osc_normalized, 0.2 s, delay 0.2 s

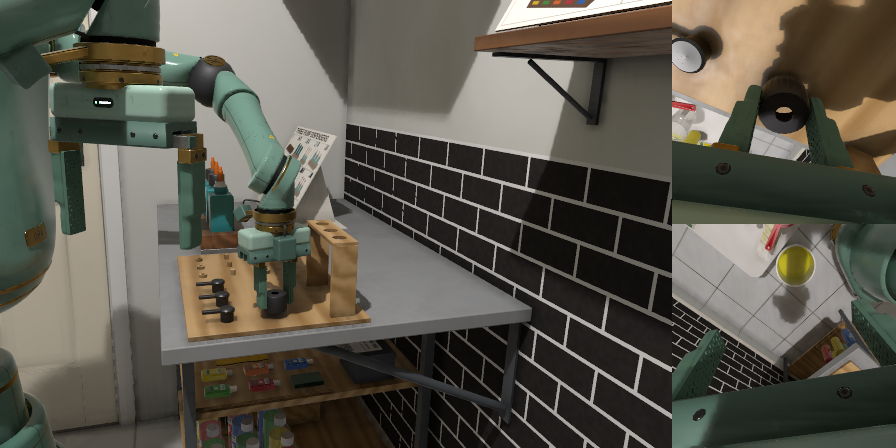R 386 -314 257, -1 0 -100, -94 34 0, 110. L 494 66 40, 1 -1 -100, 87 50 0, 38. Base. Camera 536 -784 375, 6 97 -23, 100 -6 3

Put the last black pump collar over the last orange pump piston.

[0.000, 0.000, 0.000, 0.000, 0.000, 0.000, -1.00, -0.070, 0.212, 0.153, -0.006, 0.005, 0.336, 0.48, 0.000, 0.000, 0.000]
